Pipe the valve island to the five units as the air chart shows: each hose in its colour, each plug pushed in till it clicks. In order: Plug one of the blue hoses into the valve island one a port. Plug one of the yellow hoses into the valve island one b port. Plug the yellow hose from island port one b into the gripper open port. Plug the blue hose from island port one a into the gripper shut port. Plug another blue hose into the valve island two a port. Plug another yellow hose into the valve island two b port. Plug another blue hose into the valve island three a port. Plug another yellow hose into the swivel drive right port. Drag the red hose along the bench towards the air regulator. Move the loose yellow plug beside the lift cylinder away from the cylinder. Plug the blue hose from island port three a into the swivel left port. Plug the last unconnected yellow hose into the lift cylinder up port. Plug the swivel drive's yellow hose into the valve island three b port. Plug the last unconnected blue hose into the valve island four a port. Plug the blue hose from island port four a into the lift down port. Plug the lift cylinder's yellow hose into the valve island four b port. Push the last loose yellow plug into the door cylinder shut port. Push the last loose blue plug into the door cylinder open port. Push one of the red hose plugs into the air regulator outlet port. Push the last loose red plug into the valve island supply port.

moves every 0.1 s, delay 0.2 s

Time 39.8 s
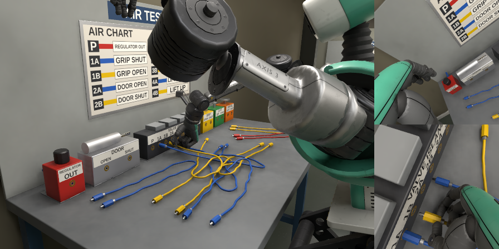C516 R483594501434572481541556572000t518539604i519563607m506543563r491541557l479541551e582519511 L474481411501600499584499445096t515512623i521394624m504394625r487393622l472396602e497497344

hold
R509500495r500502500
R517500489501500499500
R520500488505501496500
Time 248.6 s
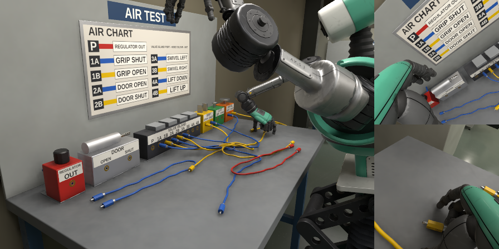C516 R592598573517593533589500454050t515502624i515591625m507543574r490540566l479539559e634522560 L499481449501600499583499445096t515512623i521394624m504394625r487393622l472396602e522496382

R500500499
hold
hold
R501500499501500500500i500499499
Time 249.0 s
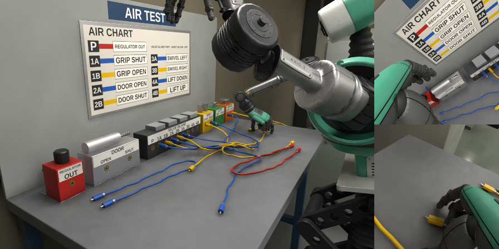C516 R590598574517593533589500454050t515502624i515591625m507543574r490540566l479539559e632522560 L499481450501600499583499445096t515512623i521394624m504394625r487393622l472396602e522496382

R503500498t500504496i499493490e500496500
R504500497502499499500t500510489i500488483
R504500496t501512483i501489485
R504501496502499499500t501510486i502490492
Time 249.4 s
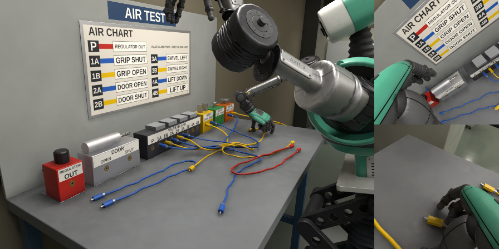C516 R590599573517592534589500454044t515505623i515584619m507543574r490540566l479539559e632522560 L499481450501600499583499445096t515512623i521394624m504394625r487393622l472396602e522496382

R504502497501499499500t501510492i502490498
R502505499t501510497i501495499
R501508500t500505499i500495500
R500509500i500497500
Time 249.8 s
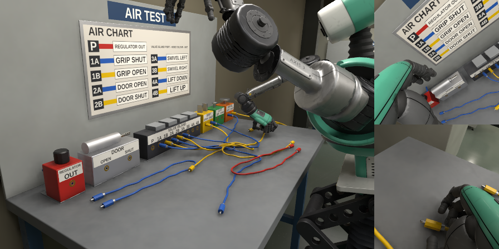C516 R592599572518591536590500456022t517520607i517571608m507543574r490540566l479539559e633521560 L499481449501600499583499445096t515512623i521394624m504394625r487393622l472396602e522496382

R500508500
Rt500501500
R500501500t501504500
Rt500502499i500497499
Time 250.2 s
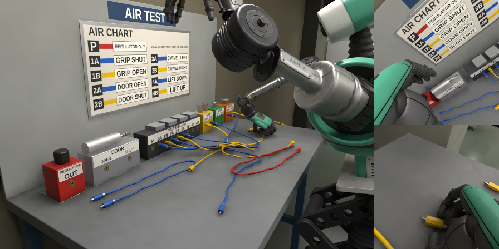C516 R592603572518591536590500456017t517523606i517567608m507543574r490540566l479539559e632523560 L499481450501600499583499445096t515512623i521394624m504394625r487393622l472396602e522496382

Rt500507498i501491497m500500498r500500498l500501498
Rt500503500i500497500m500500501r500500501l501500500
R500500500501500500500t500503501i500496501r500500501l500500501
Rt501502501i500497502
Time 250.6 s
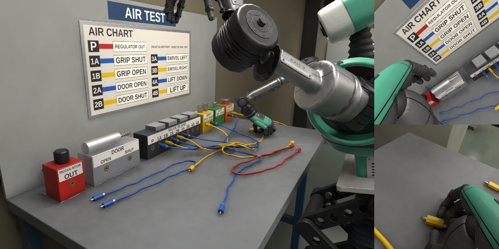C516 R592603572518591536590500456009t517528605i518562606m507543573r490540565l478539558e632523560 L499481450501600499583499445096t515512623i521394624m504394625r487393622l472396602e522496382

R500500499501500499500t500503501
Rt500504500i500495500
R501500500501500500500t500504500i501495500
R501500500501500500500t501504497i501495497m500500499r500500499l501500499
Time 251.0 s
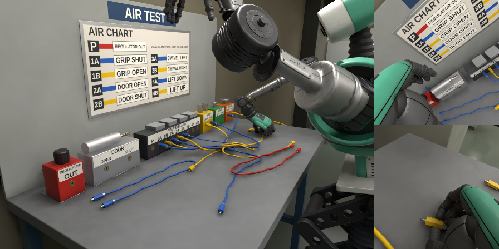C516 R592603572519591537590500456005t517531607i518559608m507543574r490540566l478539560e631523560 L499481450501600499583499445096t515512623i521394624m504394625r487393622l472396602e522496382

Rt502513492i503487491m500500497r500500497l501500497
R500499500t503522486i505480484
R500495500t503523486i505480485m500500497r500500497l501500497
R500490500t503524486i505478485m500500497r500500497l501500497
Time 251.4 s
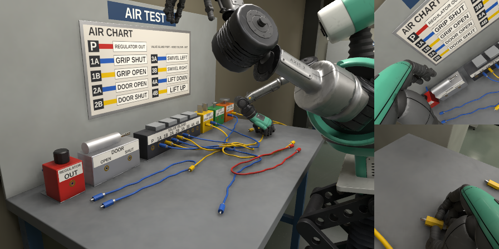C516 R592603572519590538590500456002t518533606i519557607m507543573r490540564l479539558e631523560 L499481449501600499583499445096t515512623i521394624m504394625r487393622l472396602e522496382

R500484500m500500497r500500497
R500480500t503523485i505478484m500500497r500500497l500500498
R500480500m500500497r500500497l500500498
R500484500
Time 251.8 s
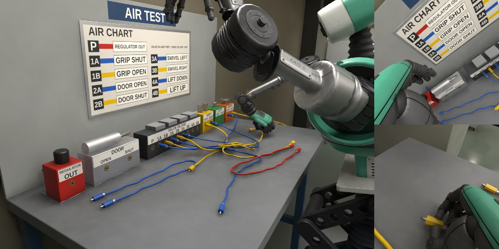C516 R592598572519591538590500456001t518534606i518557608m507543569r490540561l480539555e632522560 L499481450501600499583499445096t515512623i521394624m504394625r487393622l472396602e522496382

R501491500m500500497r500501498l500501498
R501497500
hold
Rm500501498r499501499l500501499
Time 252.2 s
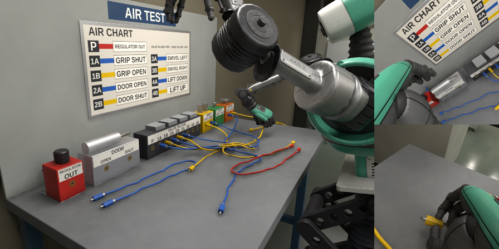C516 R592593572519591538590500456001t518534606i519557608m507543566r491540558l479540553e634519560 L499481449501600499583499445096t515512623i521394624m504394625r487393622l472396602e522496382

R499499500
R496496501501496500500
R493492503501491500500m500501499r500501499l500501499
R489488505500486500500
R485487507500483500500
